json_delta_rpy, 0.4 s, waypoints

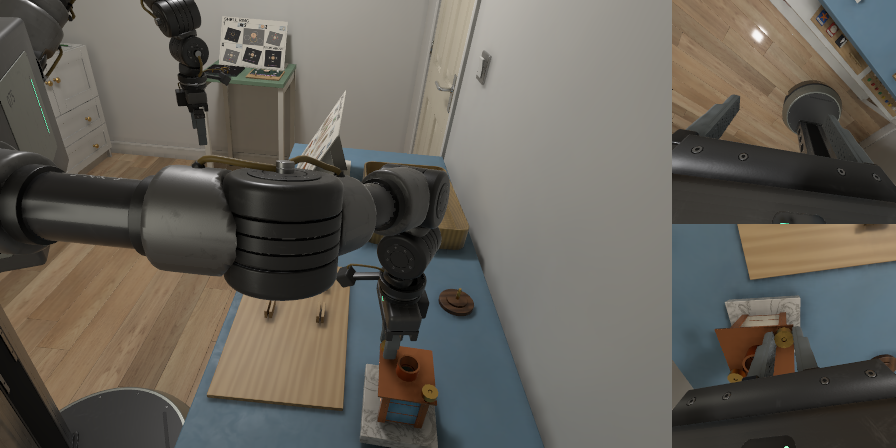R 603 -371 123, 0 0 -100, 36 93 0, 23. L 413 365 232, 0 0 -100, 0 -100 0, 110. Base. Camera 307 -737 667, 36 74 -56, 92 -40 7

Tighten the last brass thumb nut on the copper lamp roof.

{"right": {"position": {"x": 0.4, "y": 0.0, "z": 1.7}, "rotation": {"roll": 0.0, "pitch": 0.0, "yaw": -0.3}, "grip": 0.35}, "left": {"position": {"x": 0.2, "y": 0.2, "z": -0.2}}}
